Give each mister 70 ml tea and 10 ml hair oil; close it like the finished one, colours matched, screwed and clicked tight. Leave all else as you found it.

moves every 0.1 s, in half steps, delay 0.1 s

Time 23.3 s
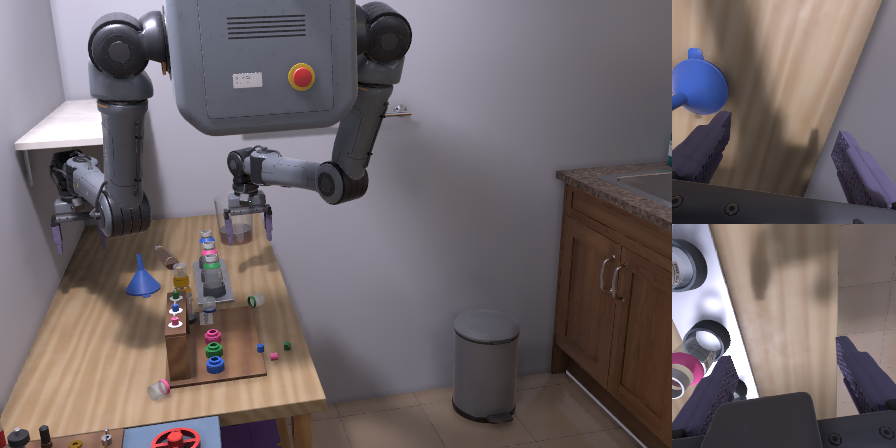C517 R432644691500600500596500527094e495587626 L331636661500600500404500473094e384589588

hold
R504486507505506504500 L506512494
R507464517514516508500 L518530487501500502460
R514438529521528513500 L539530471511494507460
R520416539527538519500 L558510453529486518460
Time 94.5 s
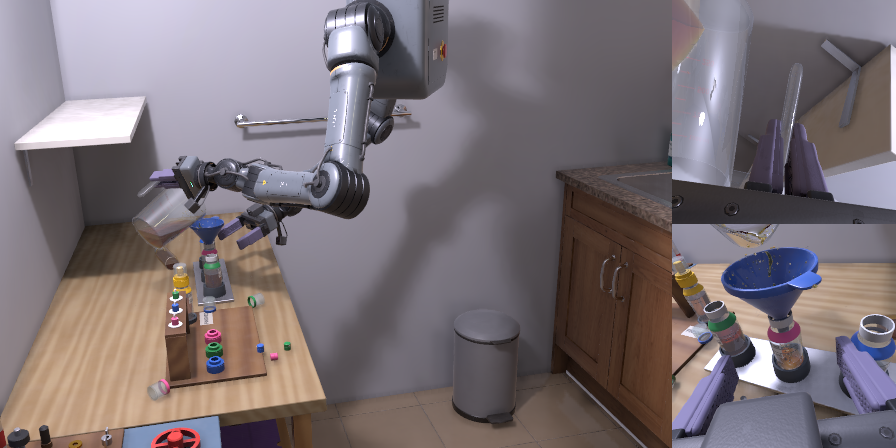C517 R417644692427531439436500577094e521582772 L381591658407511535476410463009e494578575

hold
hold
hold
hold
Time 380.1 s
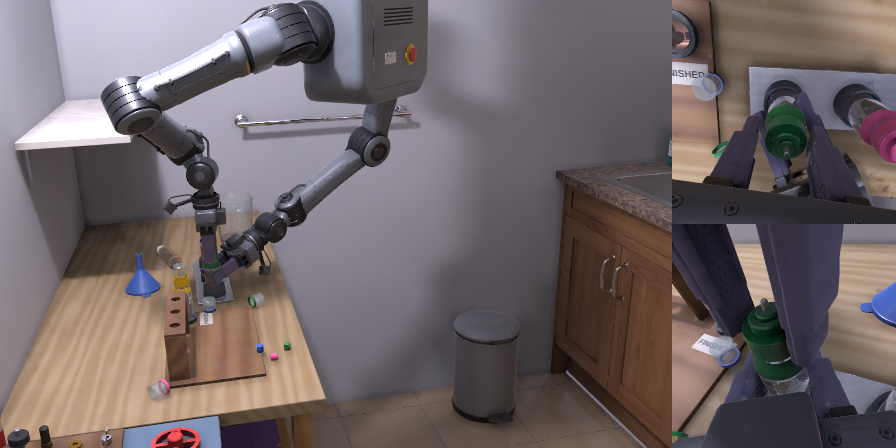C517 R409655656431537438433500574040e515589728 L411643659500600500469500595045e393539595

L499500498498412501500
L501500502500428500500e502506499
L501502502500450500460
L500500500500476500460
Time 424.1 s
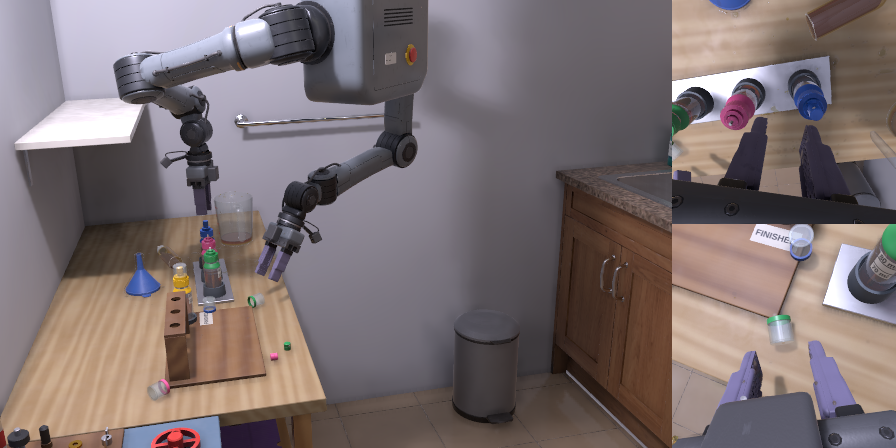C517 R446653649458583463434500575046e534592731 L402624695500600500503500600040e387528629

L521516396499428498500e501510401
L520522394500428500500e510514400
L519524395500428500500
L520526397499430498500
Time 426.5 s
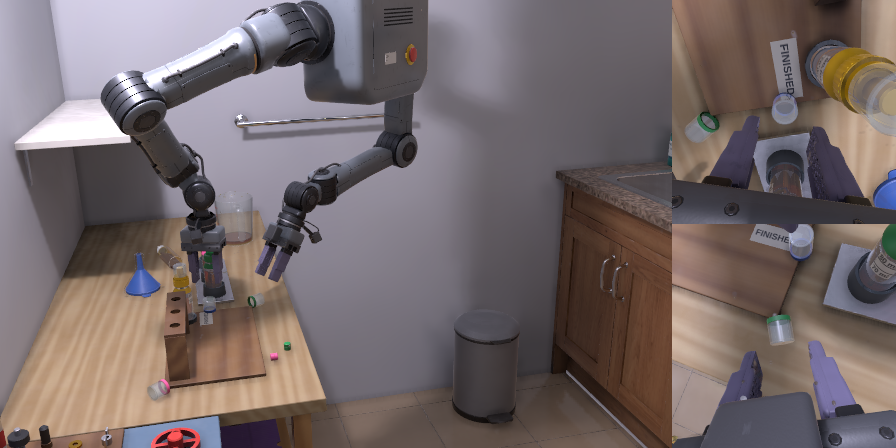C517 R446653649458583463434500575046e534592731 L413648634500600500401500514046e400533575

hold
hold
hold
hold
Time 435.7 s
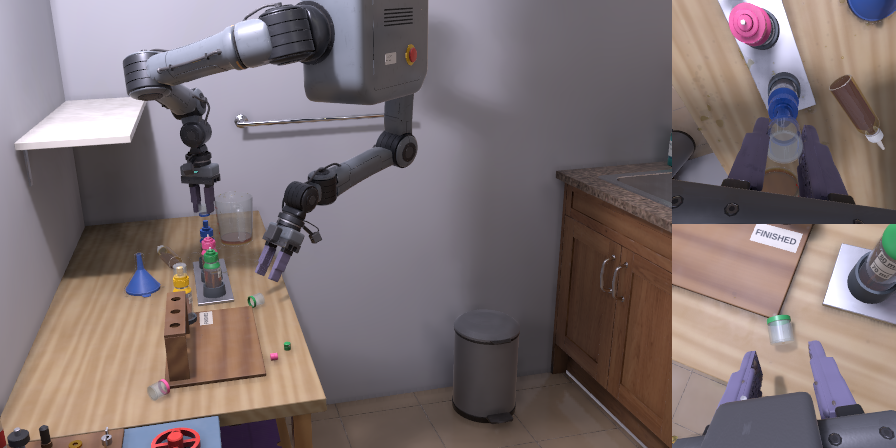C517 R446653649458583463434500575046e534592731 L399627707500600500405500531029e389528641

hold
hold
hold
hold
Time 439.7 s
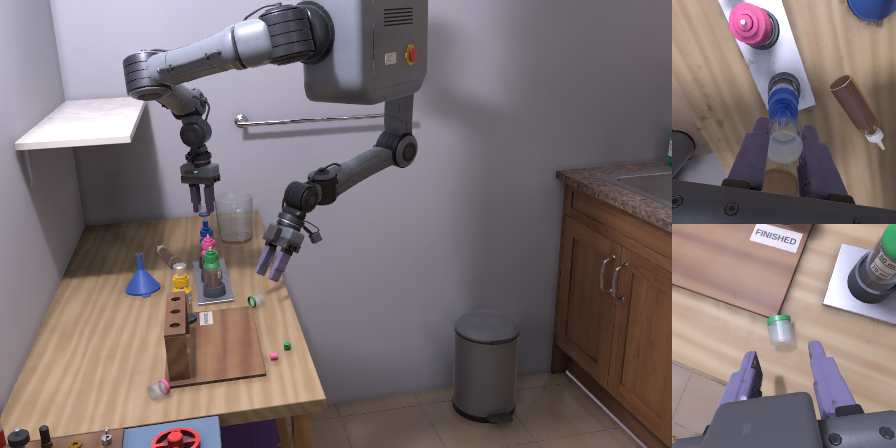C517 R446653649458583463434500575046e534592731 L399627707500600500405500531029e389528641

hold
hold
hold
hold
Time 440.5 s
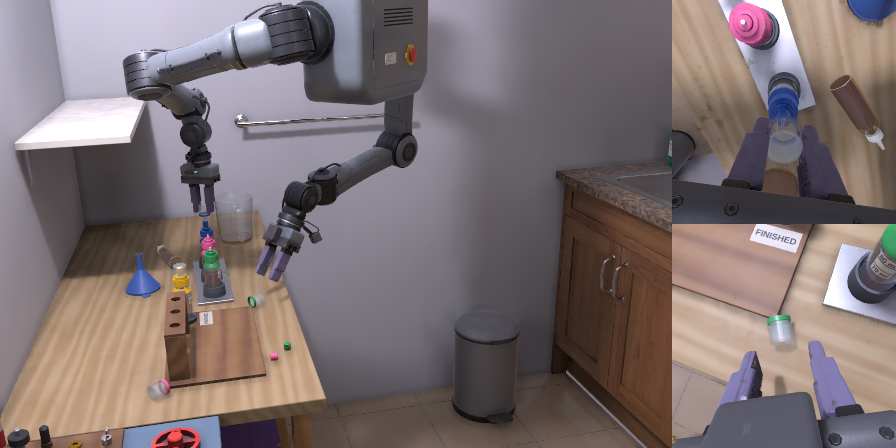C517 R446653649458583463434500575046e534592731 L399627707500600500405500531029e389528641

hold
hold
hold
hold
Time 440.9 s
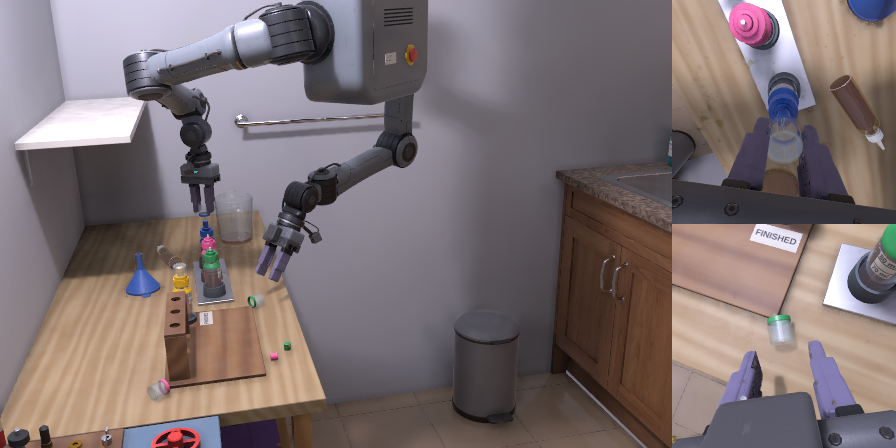C517 R446653649458583463434500575046e534592731 L399627707500600500405500531029e389528641

hold
hold
hold
hold
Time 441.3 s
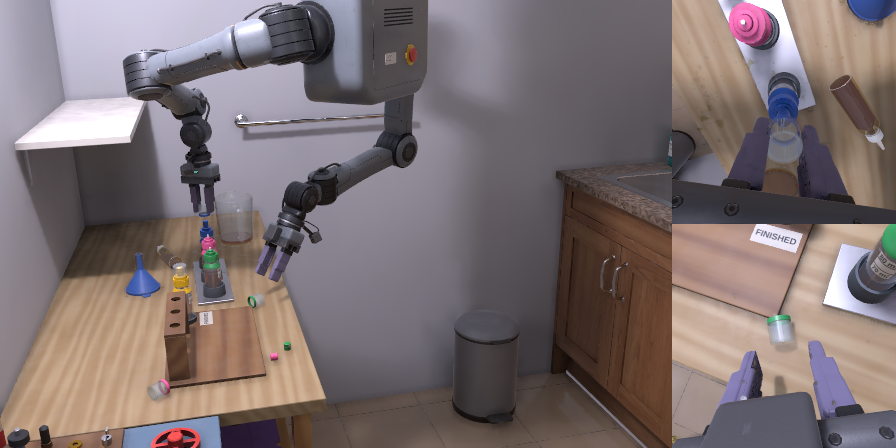C517 R446653649458583463434500575046e534592731 L399627707500600500405500531029e389528641

hold
hold
hold
hold
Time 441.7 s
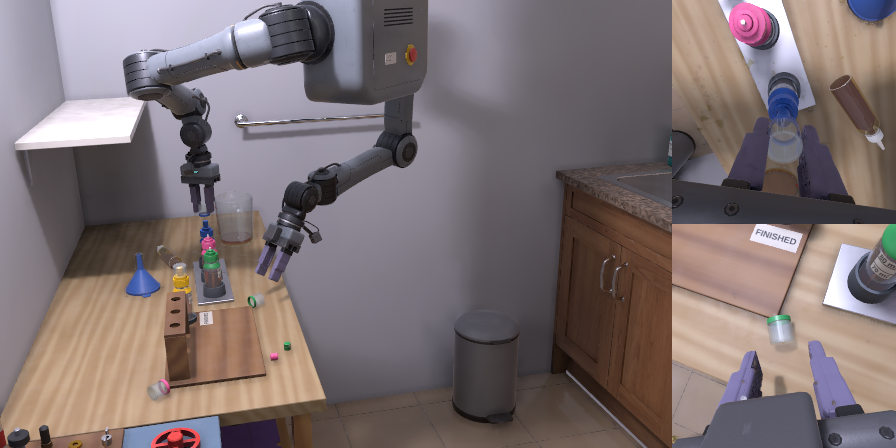C517 R446653649458583463434500575046e534592731 L399627707500600500405500531029e389528641

hold
hold
hold
hold
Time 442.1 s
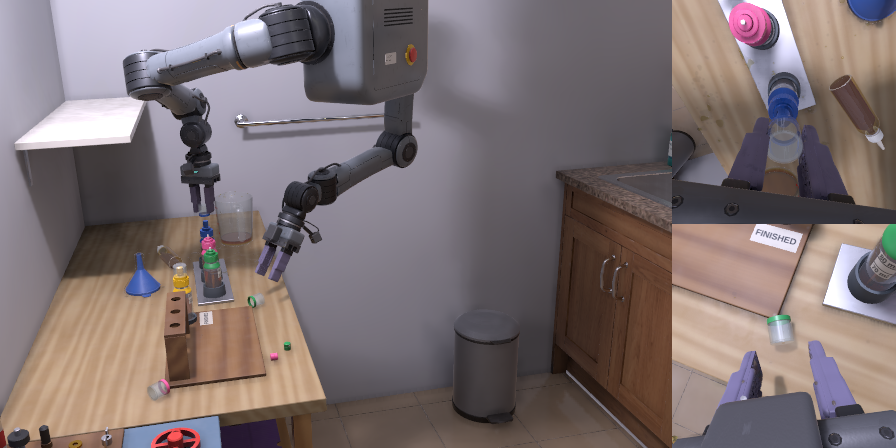C517 R446653649458583463434500575046e534592731 L399627707500600500405500531029e389528641

hold
hold
hold
hold
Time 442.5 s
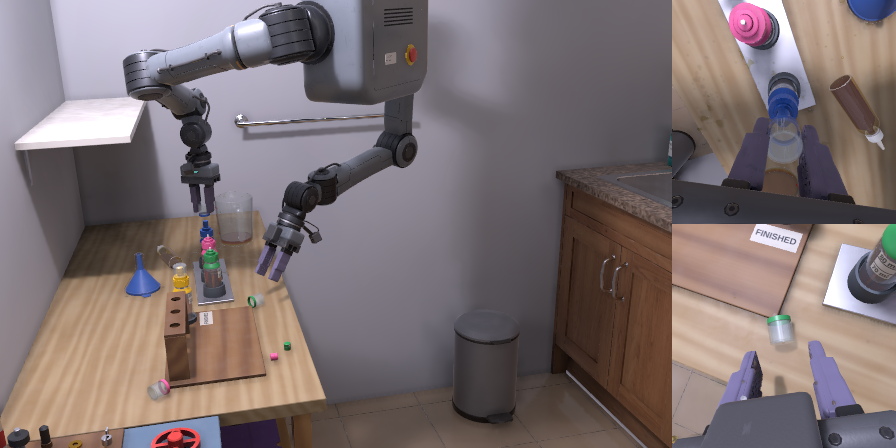C517 R446653649458583463434500575046e534592731 L399627707500600500405500531029e389528641

hold
hold
hold
hold
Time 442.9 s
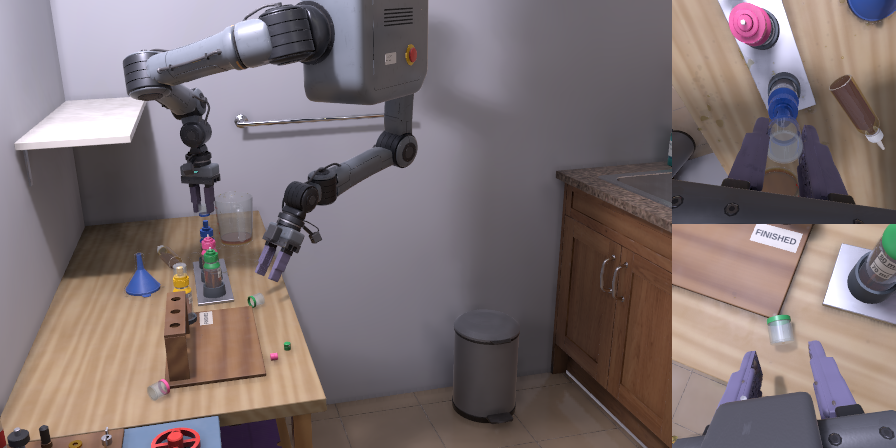C517 R446653649458583463434500575046e534592731 L399627707500600500405500531029e389528641

hold
hold
hold
hold
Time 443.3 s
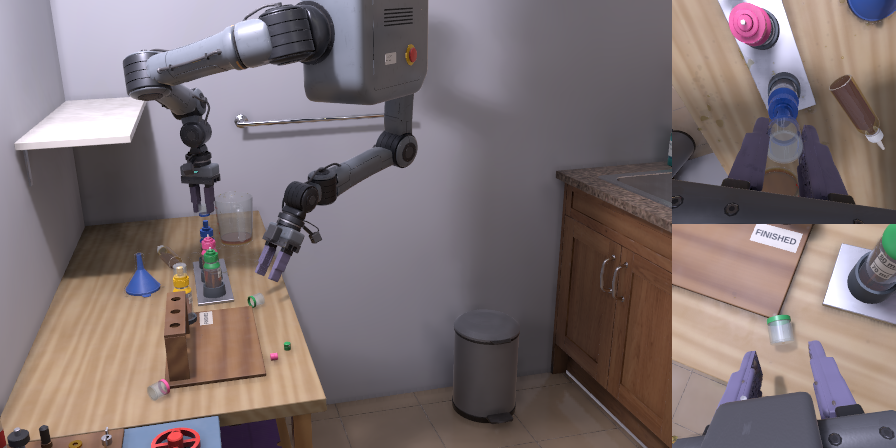C517 R446653649458583463434500575046e534592731 L399627707500600500405500531029e389528641

hold
hold
hold
hold
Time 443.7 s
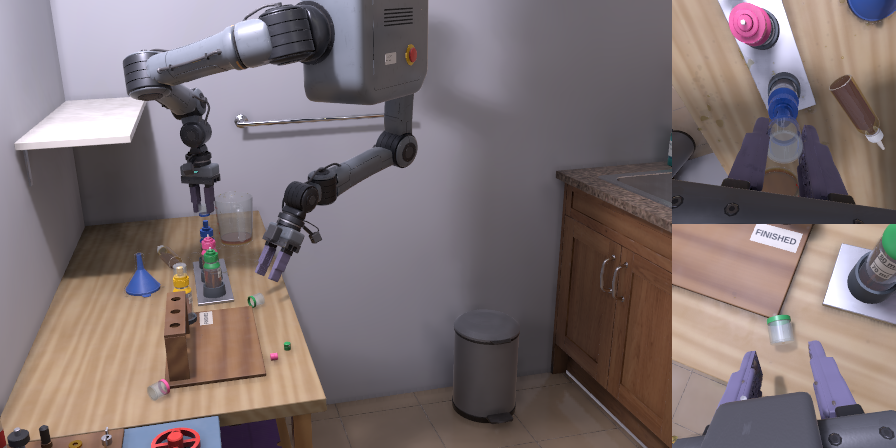C517 R446653649458583463434500575046e534592731 L399627707500600500405500531029e389528641

hold
hold
hold
hold
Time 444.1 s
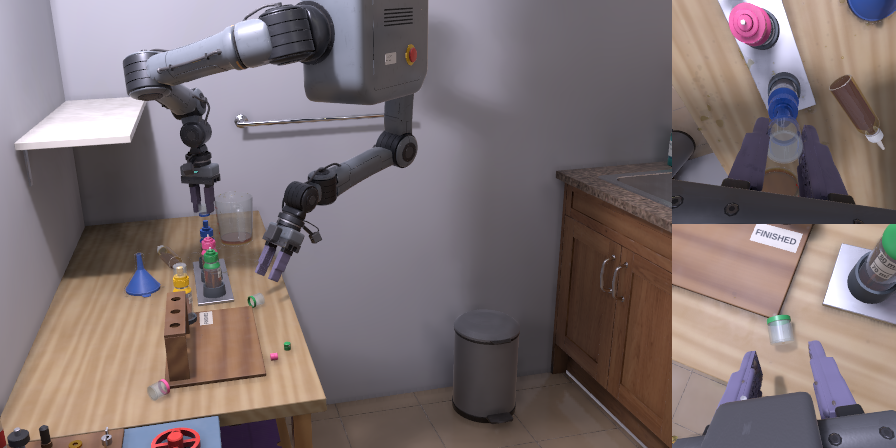C517 R446653649458583463434500575046e534592731 L399627707500600500405500531029e389528641

hold
hold
hold
hold
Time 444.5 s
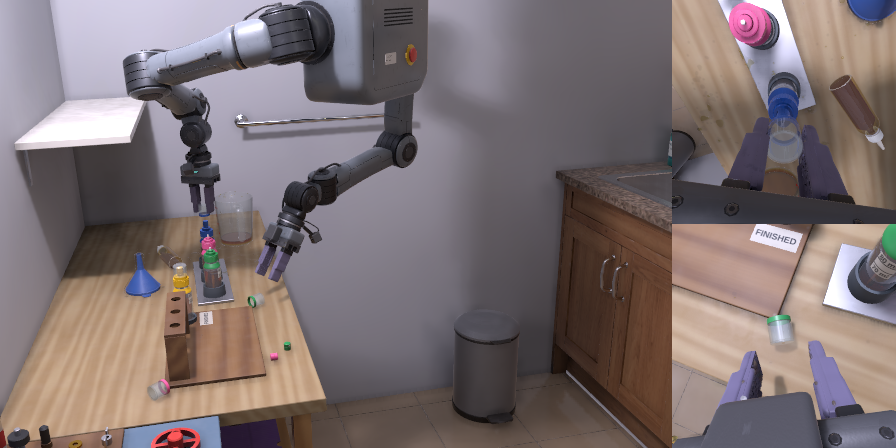C517 R446653649458583463434500575046e534592731 L399627707500600500405500531029e389528641

hold
hold
hold
hold
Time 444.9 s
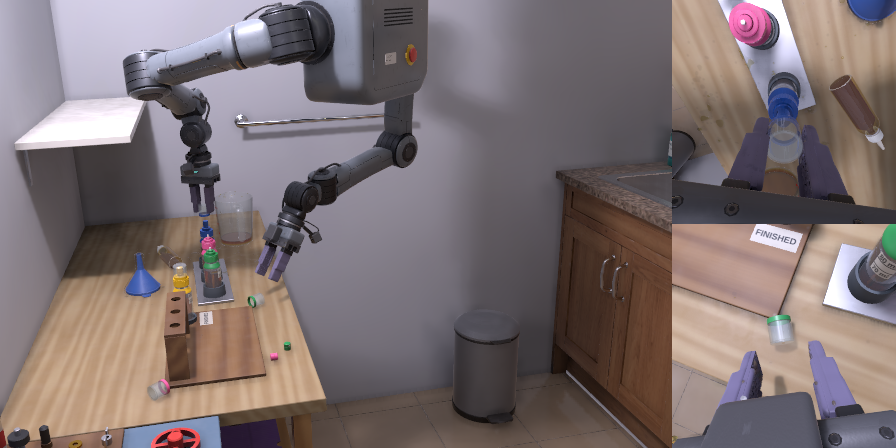C517 R446653649458583463434500575046e534592731 L399627707500600500405500531029e389528641

hold
hold
hold
hold
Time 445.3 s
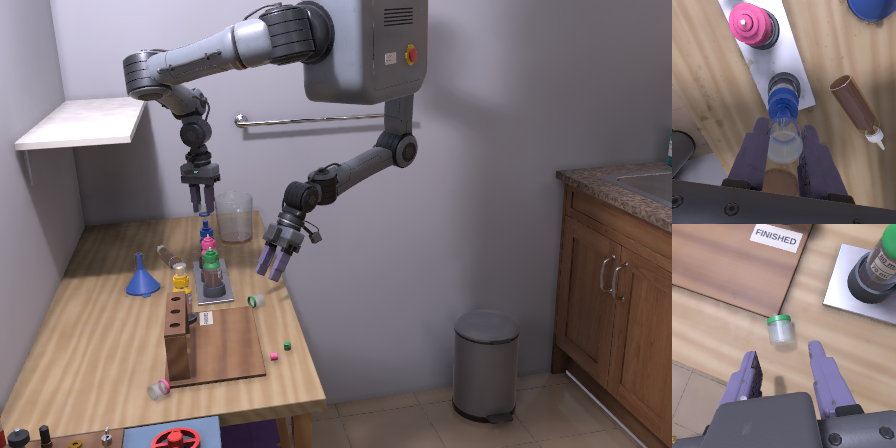C517 R446653649458583463434500575046e534592731 L399627707500600500405500531029e389528641

hold
hold
hold
hold
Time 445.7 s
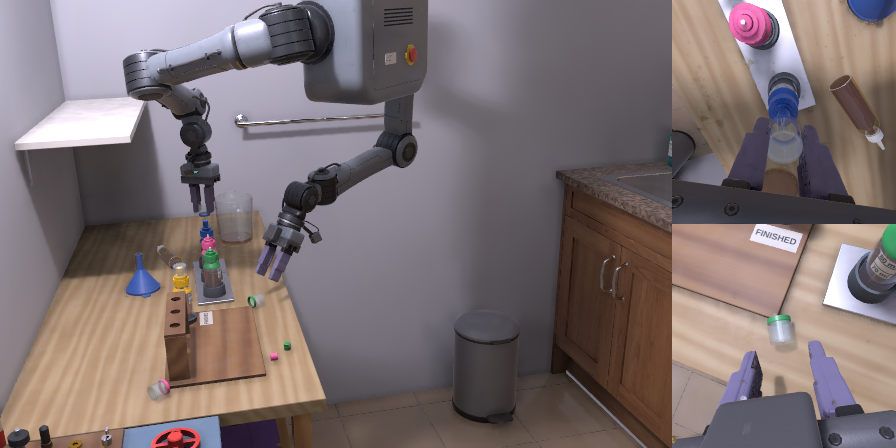C517 R446653649458583463434500575046e534592731 L399627707500600500405500531029e389528641

hold
hold
hold
hold
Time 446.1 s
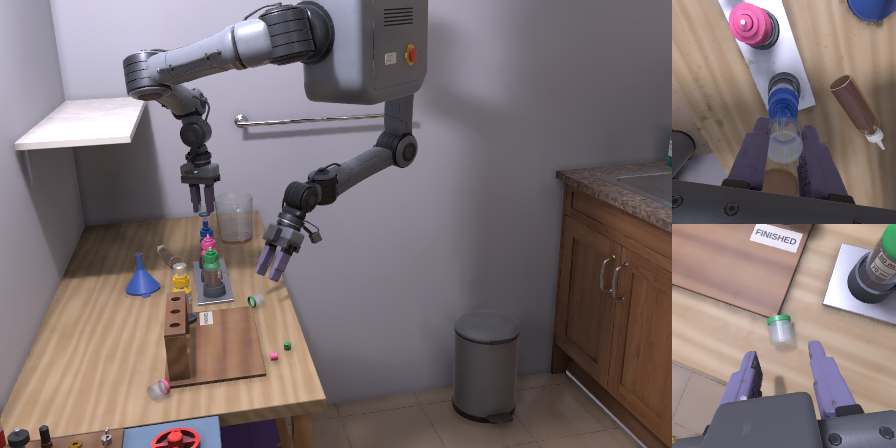C517 R446653649458583463434500575046e534592731 L399627707500600500405500531029e389528641

hold
hold
hold
hold
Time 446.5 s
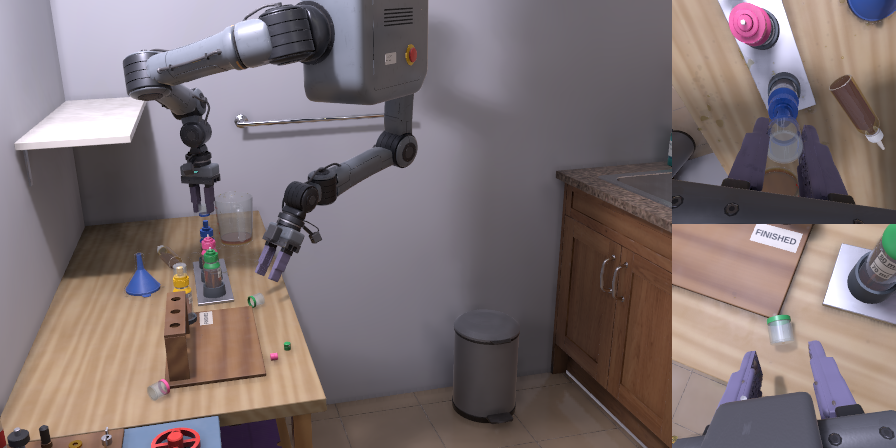C517 R446653649458583463434500575046e534592731 L399627707500600500405500531029e389528641

hold
hold
hold
hold
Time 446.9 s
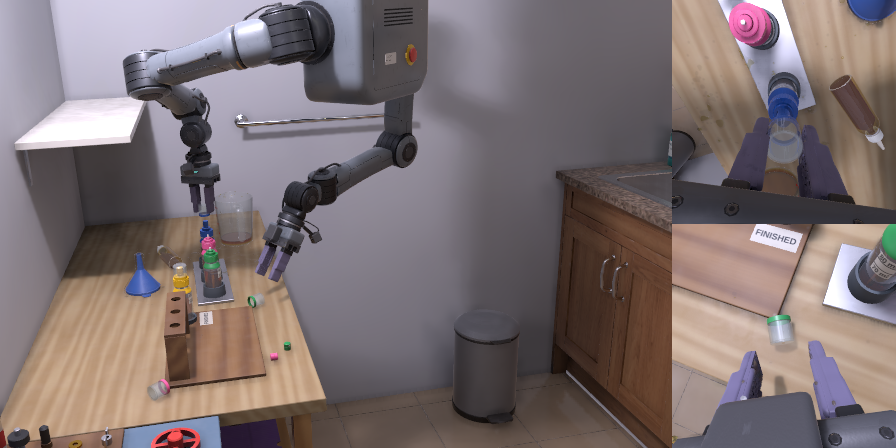C517 R446653649458583463434500575046e534592731 L399627707500600500405500531029e389528641

hold
hold
hold
hold
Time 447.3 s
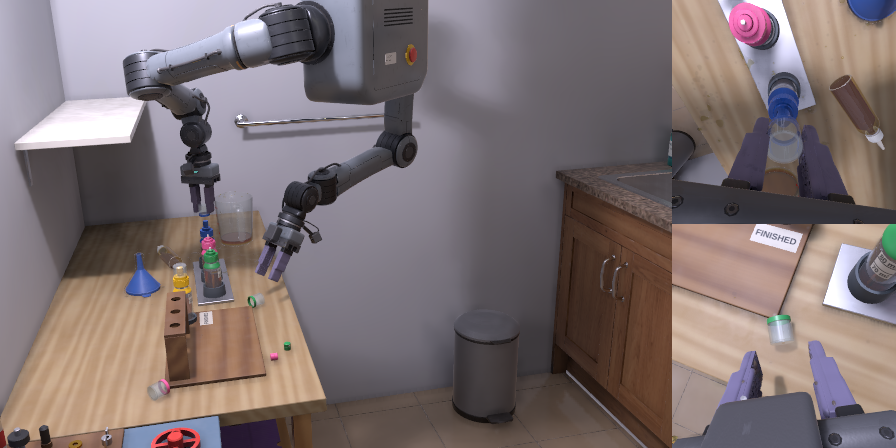C517 R446653649458583463434500575046e534592731 L399627707500600500405500531029e389528641

hold
L500512500495500503500
L503526501490500503500
L503532501
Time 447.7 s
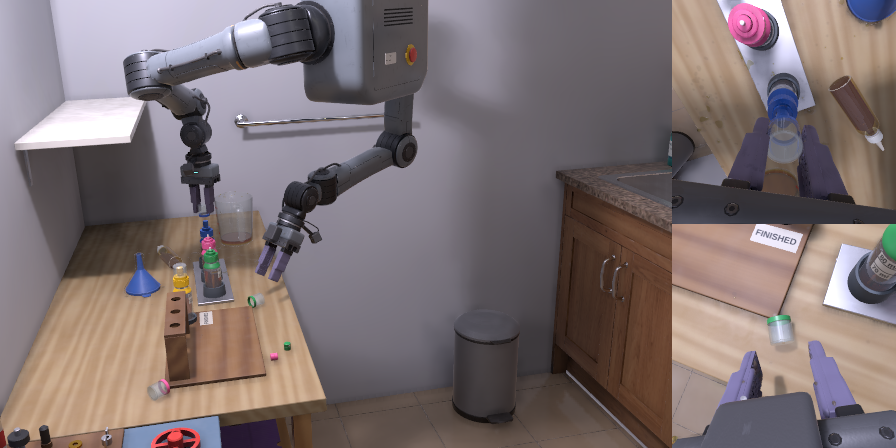C517 R446653649458583463434500575046e534592731 L399629707499600498405500530029e391529644

L502530499
L499530498
L501528502
L500524500
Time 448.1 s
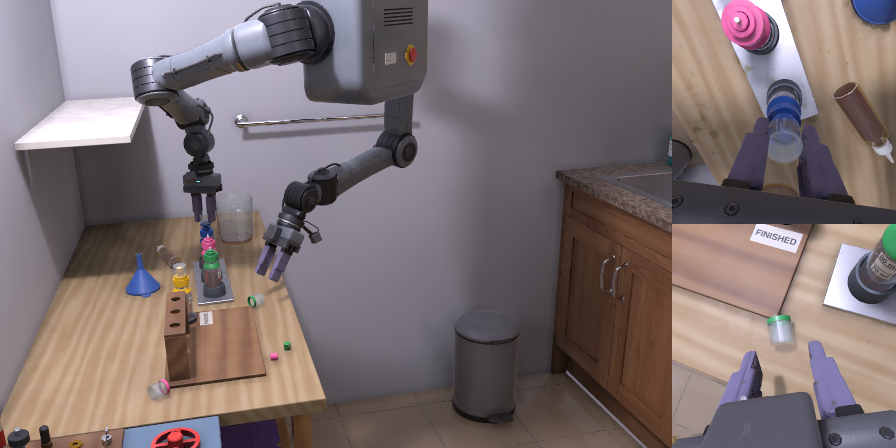C517 R446653649458583463434500575046e534592731 L399636707499600496405500530029e393533646

L500522500
L499524498
L502532496498500501500
hold
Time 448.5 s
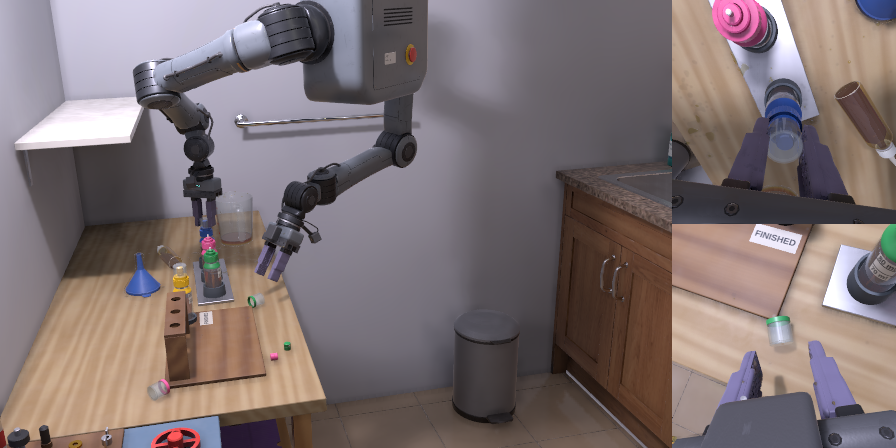C517 R446653649458583463434500575046e534592731 L399637708500600496405501531029e393534647

L503532494
hold
hold
hold
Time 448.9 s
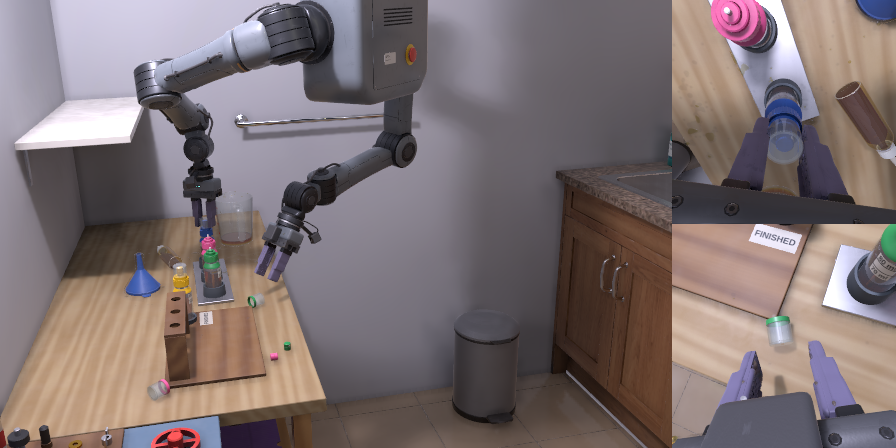C517 R446653649458583463434500575046e534592731 L399638708500600496405501531029e393534647

hold
hold
hold
L503518494
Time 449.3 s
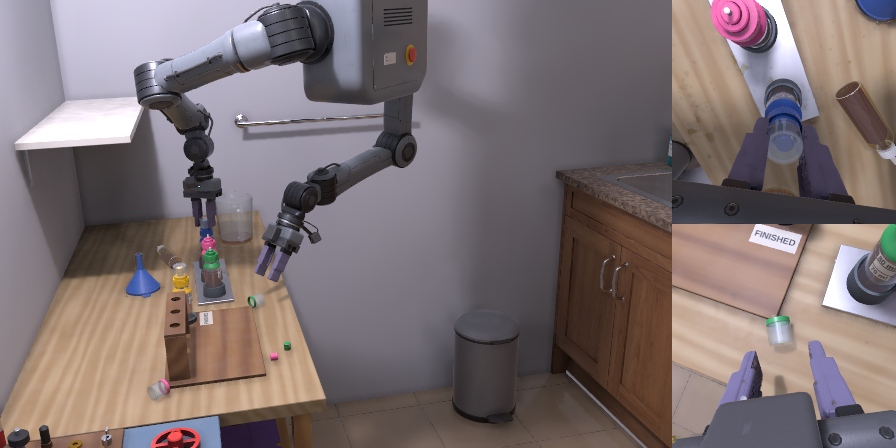C517 R446653649458583463434500575046e534592731 L399638708500600496405501531029e393534647

L503506494
L502494495
L501482497
L501482497
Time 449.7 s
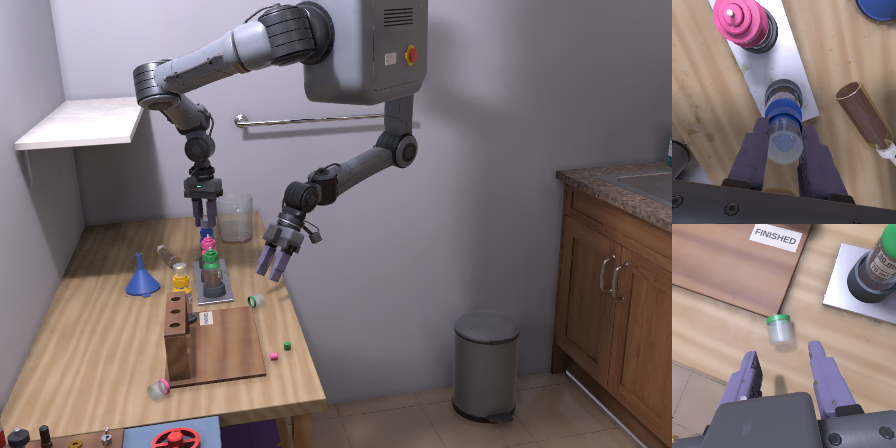C517 R446653649458583463434500575046e534592731 L400637707498600496405500531029e392533646

hold
L501500497
hold
hold
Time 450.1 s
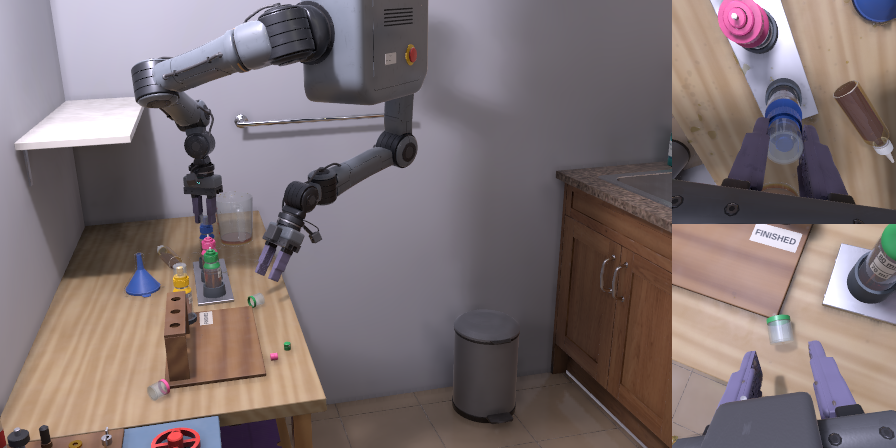C517 R446653649458583463434500575046e534592731 L400635707498600496405500531029e392532645

hold
hold
hold
hold
